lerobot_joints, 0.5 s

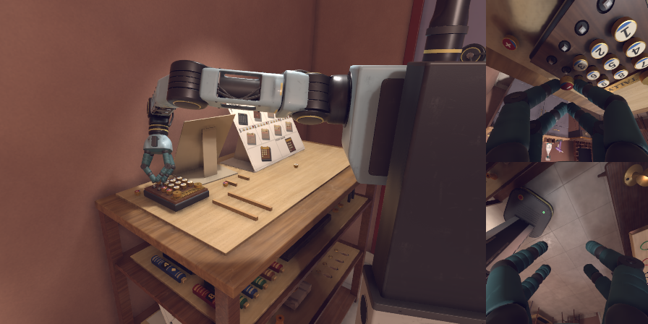R joints 122 59 -108 117 -69 99 -69, 382 -237 218, -12 -9 -99, 58 -81 0, 49, tips 19 -32 131, 19 32 131, -19 32 131, -19 -32 131. L joints 62 108 -86 73 -85 96 -112, 141 679 85, -44 -11 -89, 24 -97 0, 13, tips 19 14 131, 19 -15 130, -19 -5 130, -19 6 130. Torso joints 744. Base. Camera -598 250 418, 92 20 -33, 21 -98 0
{"right_j1.pos": 121.8, "right_j2.pos": 58.7, "right_j3.pos": -108.1, "right_j4.pos": 117.4, "right_j5.pos": -68.6, "right_j6.pos": 99.2, "right_j7.pos": -68.9, "right_grip.pos": 43, "right_thumb_x.pos": 18.6, "right_thumb_y.pos": -32.4, "right_thumb_z.pos": 130.7, "right_index_x.pos": 18.6, "right_index_y.pos": 32.3, "right_index_z.pos": 131.3, "right_middle_x.pos": -18.6, "right_middle_y.pos": 31.8, "right_middle_z.pos": 131.1, "right_ring_x.pos": -18.6, "right_ring_y.pos": -31.5, "right_ring_z.pos": 130.7, "left_j1.pos": 62.4, "left_j2.pos": 108.0, "left_j3.pos": -85.5, "left_j4.pos": 73.3, "left_j5.pos": -85.3, "left_j6.pos": 96.5, "left_j7.pos": -111.8, "left_grip.pos": 12, "left_thumb_x.pos": 18.6, "left_thumb_y.pos": 14.2, "left_thumb_z.pos": 130.5, "left_index_x.pos": 18.6, "left_index_y.pos": -15.2, "left_index_z.pos": 130.2, "left_middle_x.pos": -18.6, "left_middle_y.pos": -4.8, "left_middle_z.pos": 130.3, "left_ring_x.pos": -18.6, "left_ring_y.pos": 5.9, "left_ring_z.pos": 130.1, "t1.pos": 743.8, "forward.pos": 0.0, "left.pos": 0.0, "turn_left.pos": 0.0}

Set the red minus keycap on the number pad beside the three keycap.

{"right_j1.pos": 121.8, "right_j2.pos": 58.8, "right_j3.pos": -108.1, "right_j4.pos": 117.4, "right_j5.pos": -68.6, "right_j6.pos": 99.2, "right_j7.pos": -68.9, "right_grip.pos": 43, "right_thumb_x.pos": 18.6, "right_thumb_y.pos": -32.5, "right_thumb_z.pos": 130.6, "right_index_x.pos": 18.6, "right_index_y.pos": 32.4, "right_index_z.pos": 131.2, "right_middle_x.pos": -18.6, "right_middle_y.pos": 31.9, "right_middle_z.pos": 131.0, "right_ring_x.pos": -18.6, "right_ring_y.pos": -32.3, "right_ring_z.pos": 130.7, "left_j1.pos": 61.8, "left_j2.pos": 106.6, "left_j3.pos": -87.7, "left_j4.pos": 71.5, "left_j5.pos": -84.0, "left_j6.pos": 94.2, "left_j7.pos": -111.5, "left_grip.pos": 0, "left_thumb_x.pos": 18.6, "left_thumb_y.pos": 4.4, "left_thumb_z.pos": 126.9, "left_index_x.pos": 18.6, "left_index_y.pos": 3.8, "left_index_z.pos": 121.6, "left_middle_x.pos": -18.6, "left_middle_y.pos": 12.4, "left_middle_z.pos": 121.0, "left_ring_x.pos": -18.6, "left_ring_y.pos": -10.4, "left_ring_z.pos": 120.8, "t1.pos": 743.8, "forward.pos": 0.0, "left.pos": 0.0, "turn_left.pos": 0.0}
